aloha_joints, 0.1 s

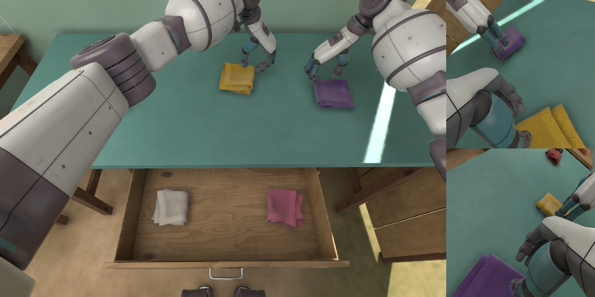R joints 70 38 -34 71 71 -94 -75, 788 -366 884, 3 -26 -97, 1 97 -26, 35, tips 21 31 153, 30 85 155, 6 85 154. L joints 92 3 -70 47 80 -74 -60, 857 -111 878, 10 24 -96, 11 96 25, 35, tips 22 -30 153, 30 -85 154, 6 -86 154. Torso joints 491. Base. Head 0 60. Camera 175 0 1439, 50 0 -87, 0 -100 0
[1.597, 0.057, -1.225, 0.819, 1.398, -1.290, -1.056, 0.29, 0.022, -0.030, 0.153, 0.030, -0.085, 0.154, 0.006, -0.086, 0.154, 1.225, 0.658, -0.591, 1.232, 1.246, -1.648, -1.304, 0.29, 0.021, 0.031, 0.153, 0.030, 0.085, 0.155, 0.006, 0.085, 0.154, 0.491, 0.000, 0.000, 0.000, 0.001, 1.052]

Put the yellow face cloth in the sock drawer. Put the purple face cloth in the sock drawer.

[1.591, 0.045, -1.225, 0.795, 1.395, -1.281, -1.085, 0.29, 0.022, -0.030, 0.153, 0.030, -0.086, 0.155, 0.006, -0.086, 0.154, 1.187, 0.675, -0.578, 1.272, 1.237, -1.597, -1.326, 0.29, 0.022, 0.030, 0.153, 0.030, 0.086, 0.154, 0.006, 0.085, 0.154, 0.491, 0.000, 0.000, 0.000, 0.001, 1.055]
